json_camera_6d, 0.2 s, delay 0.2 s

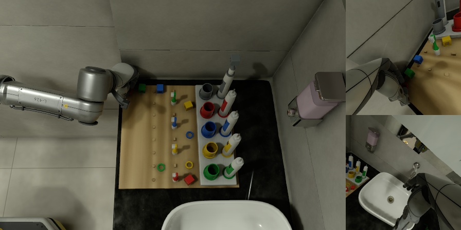R -28 278 466, -5 39 92, 100 2 4, 104, tips 9 -10 133, 25 112 135, 7 113 135, -11 113 131. L -141 -79 1011, -5 39 92, -48 80 -36, 5, tips 17 -36 122, 18 -67 124, 7 -47 75, -11 -44 66. Camera 926, 5 -39 -92
{"right": {"position": [-0.028, 0.278, 0.466], "rotation": [0.000, -0.920, 0.392, 0.999, 0.019, 0.045], "gripper": 0.104, "thumb": [0.009, -0.010, 0.133], "index": [0.025, 0.112, 0.135], "middle": [0.007, 0.113, 0.135], "ring": [-0.011, 0.113, 0.131]}, "left": {"position": [-0.141, -0.079, 1.011], "rotation": [0.876, 0.459, -0.150, -0.481, 0.799, -0.361], "gripper": 0.005, "thumb": [0.017, -0.036, 0.122], "index": [0.018, -0.067, 0.124], "middle": [0.007, -0.047, 0.075], "ring": [-0.011, -0.044, 0.066]}}

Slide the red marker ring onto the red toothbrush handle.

{"right": {"position": [-0.028, 0.278, 0.466], "rotation": [0.000, -0.921, 0.391, 0.999, 0.018, 0.044], "gripper": 0.104, "thumb": [0.009, -0.010, 0.133], "index": [0.025, 0.112, 0.135], "middle": [0.007, 0.113, 0.135], "ring": [-0.011, 0.113, 0.131]}, "left": {"position": [-0.114, -0.081, 0.972], "rotation": [0.834, 0.522, -0.179, -0.550, 0.759, -0.349], "gripper": 0.000, "thumb": [0.017, -0.040, 0.121], "index": [0.018, -0.062, 0.122], "middle": [0.007, -0.047, 0.071], "ring": [-0.011, -0.045, 0.063]}}
